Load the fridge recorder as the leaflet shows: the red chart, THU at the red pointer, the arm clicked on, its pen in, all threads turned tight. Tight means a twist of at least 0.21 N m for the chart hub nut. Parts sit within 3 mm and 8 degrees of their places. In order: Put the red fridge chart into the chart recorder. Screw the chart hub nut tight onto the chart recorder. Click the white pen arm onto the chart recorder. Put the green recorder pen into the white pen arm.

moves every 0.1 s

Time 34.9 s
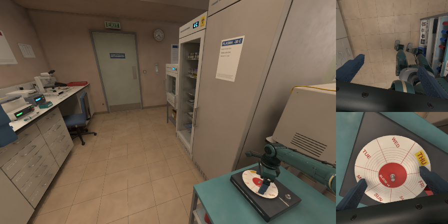C524 R620648351500600499552501585110e616569281 L427528283500600500600500501110e378508240

R500502499499522500500
R500502500499529501500
R500502500500533500500e500499501
R501502499499536500500
R501502499499537500500
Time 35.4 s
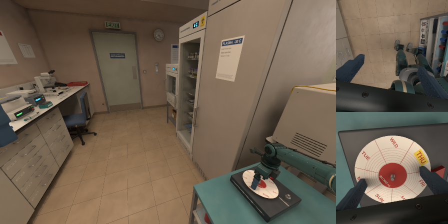C524 R620648351499600499591501542110e616569281 L427528283500600500600500501110e377508240

R500502500500536500500
R500502499500534500500
R500502500500530500500
R501502500499525500500
R500502500499515501500
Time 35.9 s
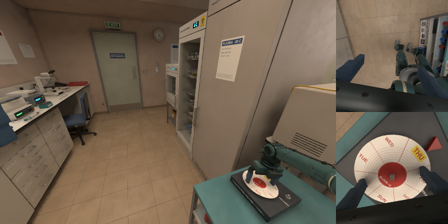C524 R620648351500600498599500488110e616570281 L427528283500600500600500501110e377508240

R500502500500505501500
hold
hold
R500502499500504500500
R500502499500507500500
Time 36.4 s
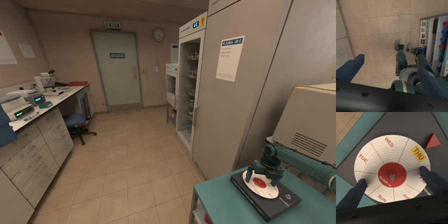C524 R620648351500600499598500481110e616570280 L427528283500600500600500501110e377508240

R500502500500505501500
hold
hold
R500494500e503493500
R500486500500499500500
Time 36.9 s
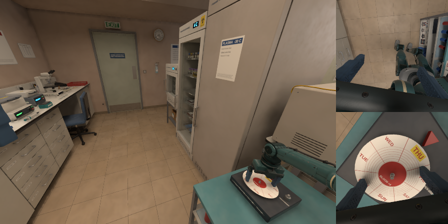C524 R620647351499600499598500479110e617569280 L427528283500600500600500501110e377508240

R501474500500496500500
R500466496500490501495
R503460487500479501500
R505460476500469500483
R508466462500461500500
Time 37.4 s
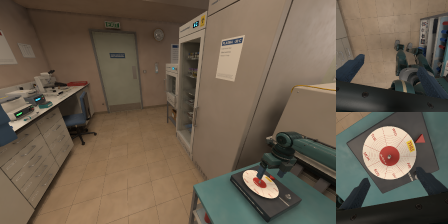C524 R621627343500600499599500516093e625560272 L427527283500600500600500501110e377507240

R510475452500455500485
R512485446500453500500
R512493443500454500487
R512500442499454500500
R512505443499455500488
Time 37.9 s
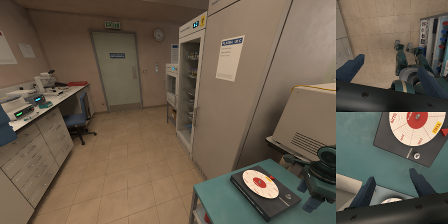C524 R627621317500600500558500581071e635550244 L427527283500600500600500501110e377507240

R512511444499456501500
R512515445500456500488e499479456
R512520445500456500500
R511525448500457500496
R510531451499457500500
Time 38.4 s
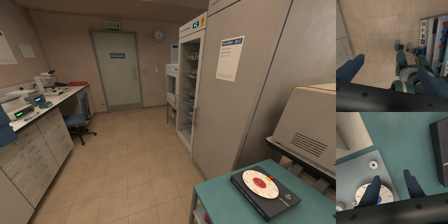C524 R635632284500600500472500596048e635538221 L427528283500600500600500501110e377508240

R509535456500458500500
R507537465500464500500
R505536476500470499500
R503528487500479499500
R501518495500488500500
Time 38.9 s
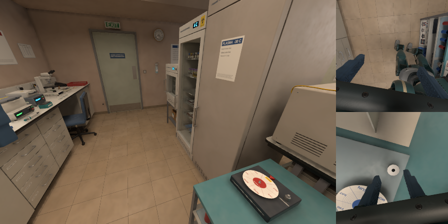C524 R637650270500600500426500567048e634537221 L427528283500600500600500501110e377508240

R501509499500495500500
hold
hold
hold
R499503501
R498508502499501500500
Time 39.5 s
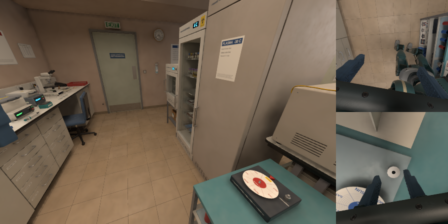C524 R637652270500600500424500565048e635538223 L427528283500600500600500501110e377508240

R499515502
R499519502
R499516501
R499511500
hold
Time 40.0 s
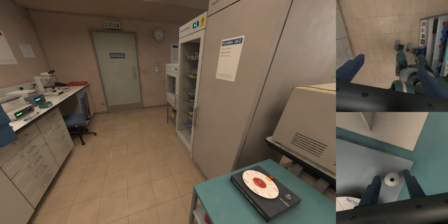C524 R637660270500600499424501566048e636543228 L427528283500600500600500501110e377508240

R500501500
R500500500
R500500500500500500472
hold
hold
hold
